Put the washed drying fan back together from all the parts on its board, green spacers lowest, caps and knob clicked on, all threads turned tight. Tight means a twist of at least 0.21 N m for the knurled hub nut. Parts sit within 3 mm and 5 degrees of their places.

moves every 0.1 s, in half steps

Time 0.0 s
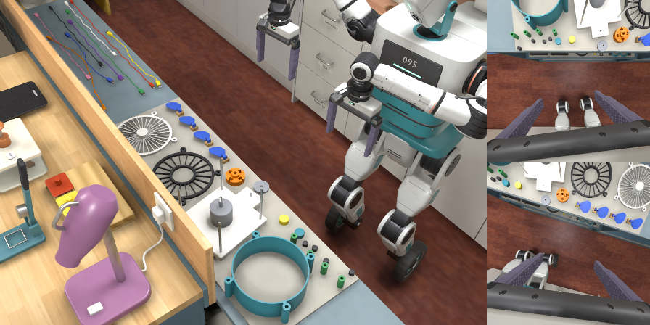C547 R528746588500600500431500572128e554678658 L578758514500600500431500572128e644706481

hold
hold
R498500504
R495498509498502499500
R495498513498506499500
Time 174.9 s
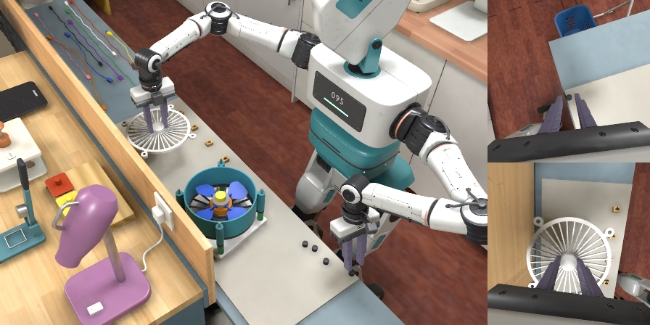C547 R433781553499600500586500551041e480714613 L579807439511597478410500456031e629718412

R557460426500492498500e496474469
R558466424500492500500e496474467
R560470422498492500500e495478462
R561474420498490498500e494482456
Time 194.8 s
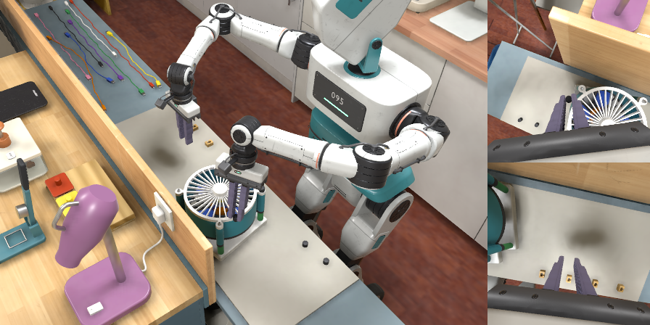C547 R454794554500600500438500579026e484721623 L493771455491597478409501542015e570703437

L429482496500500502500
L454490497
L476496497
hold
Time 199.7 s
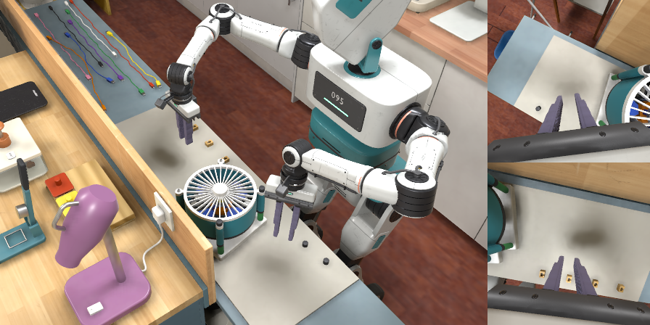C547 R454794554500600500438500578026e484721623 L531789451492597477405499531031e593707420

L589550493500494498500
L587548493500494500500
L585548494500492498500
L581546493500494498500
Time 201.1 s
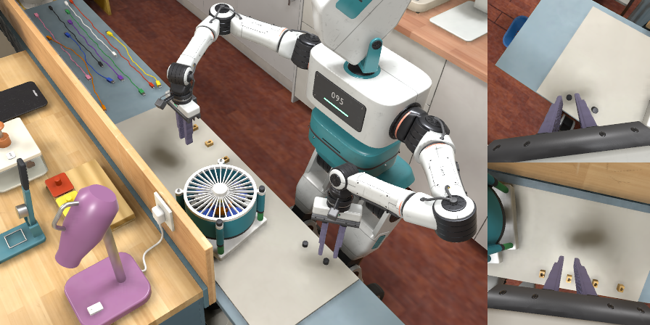C547 R454794554500600500438500578026e484721623 L562807449494597476403499524031e614716413

L500512498
L500524498498500498500
L500530500
L500532500e486508499
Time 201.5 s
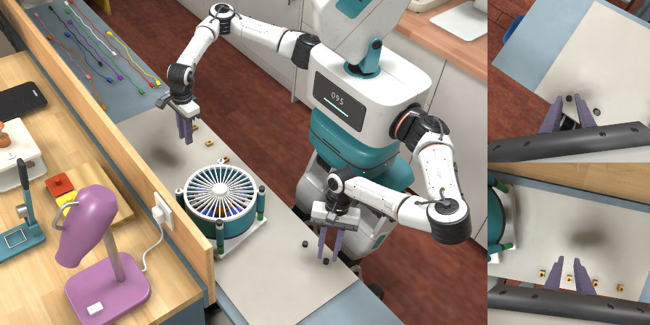C547 R454794554500600500438500578026e484721623 L562812449495597476403501524031e612719413

L500528500
L500522500
L500512500
hold
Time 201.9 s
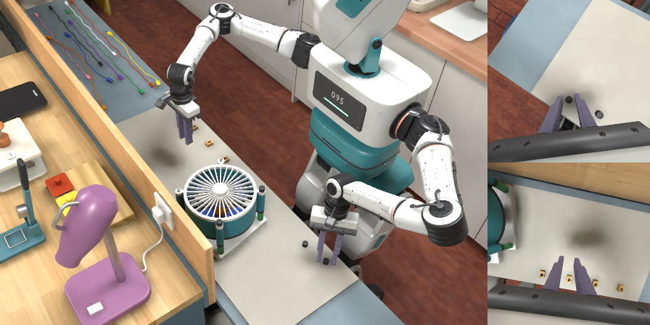C547 R454794554500600500438500578026e484720623 L562816449495597476403501524031e610720413

hold
L500500500500500500469
hold
hold
hold
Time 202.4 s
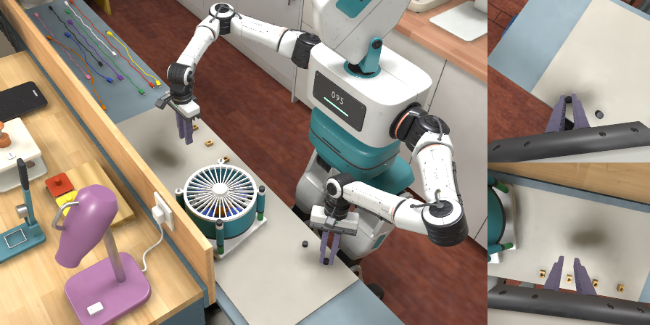C547 R454794554500600500438500578026e484720623 L562816449495597476403501524015e610720413

hold
hold
L500496500
L500480500
L502464500
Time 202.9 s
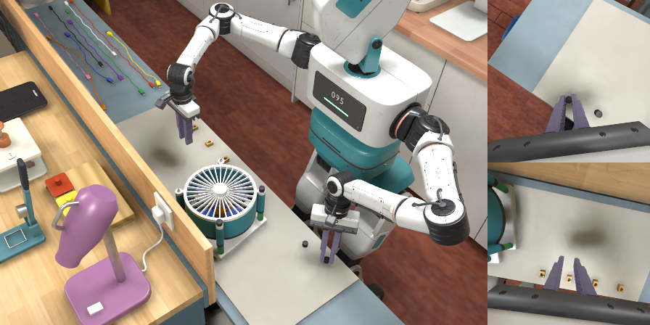C547 R454794554500600500438500578026e484720623 L562813449495597476403500524015e611719413

L503450505500504500500
L504442513502508500500
L493434535502518498500
L479432557503528496500
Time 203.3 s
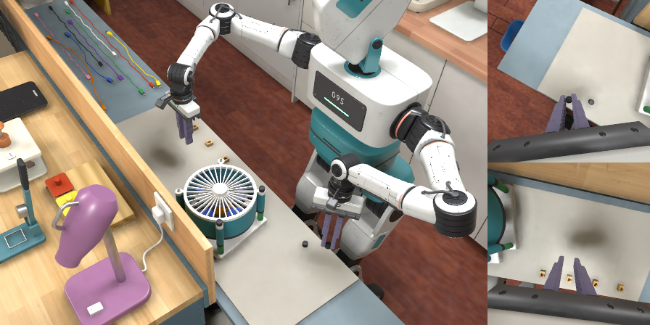C547 R454794554500600500438500579026e484720623 L561799454492597478406500534015e613713413

L460438570503532496500e436450524
L445446573504532499500e426454532
L436452575504534499500e422464536
L430458574502534498500e421472538
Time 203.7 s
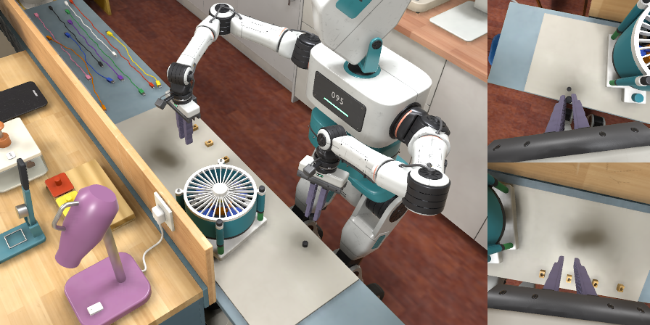C547 R454794554500600500438500579026e484721623 L548787471489598482418501557015e597703420

L427466573502534500500e424478542
L423468572504534501500e430484545
L421468570504534501500
L421472568502534502500
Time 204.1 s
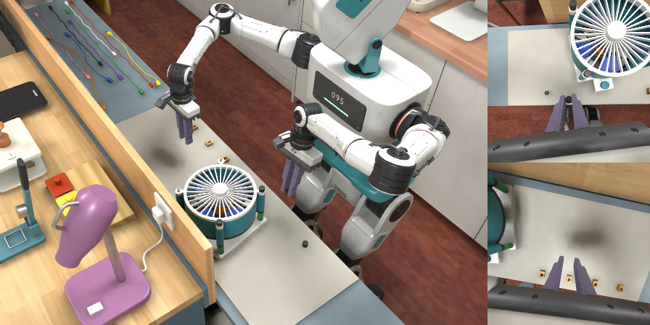C547 R454794554500600500438500579026e484721623 L531780487486598487435501576015e580699430

L419474568502534502500
L417474567502534502500
L414476565499532504500
L412478562499532506500
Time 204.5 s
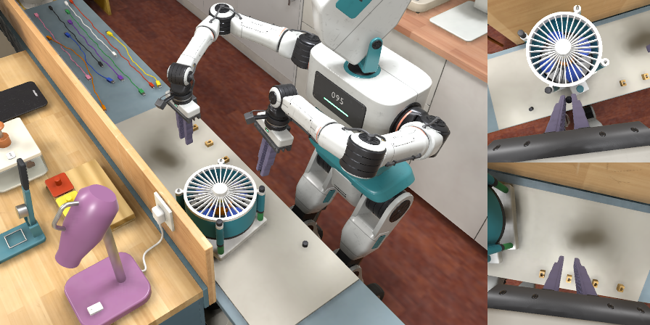C547 R454794554500600500438500578026e484721623 L513774502482598491457500590015e566700443

L411480560501534506500e456504559
L407480557501534506500
L407482549499532506500
L411484538499530506500
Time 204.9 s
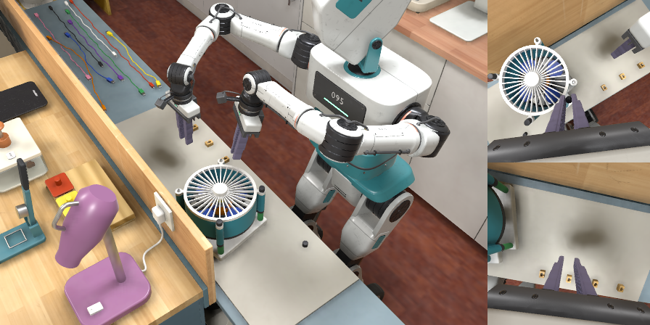C547 R454794554500600500438500579026e484721623 L495771513478597495478500598015e557702457

L429490519499524506500
L453494503499514504500
L476498497499506504500
L493500496500502502500
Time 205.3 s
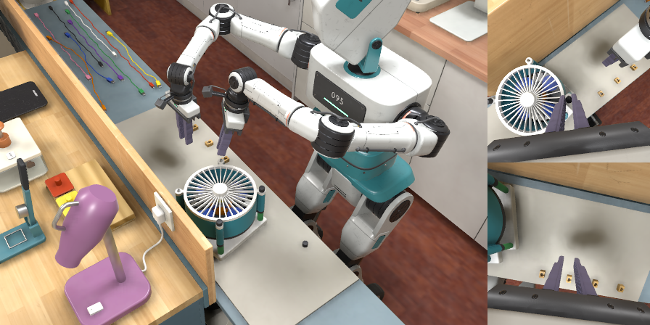C547 R454794554500600500438500578026e484721623 L484769515475597498491500600015e553704463

hold
hold
hold
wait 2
L498510500
